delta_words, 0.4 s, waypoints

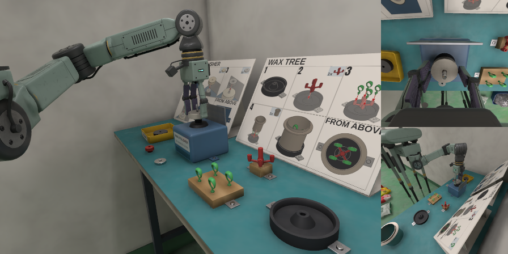R 4 167 717, 0 100 0, 47 0 -88, 63. Camera 305, -3 29 96, 100 10 0

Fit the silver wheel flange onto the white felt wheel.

R up 4 open 7
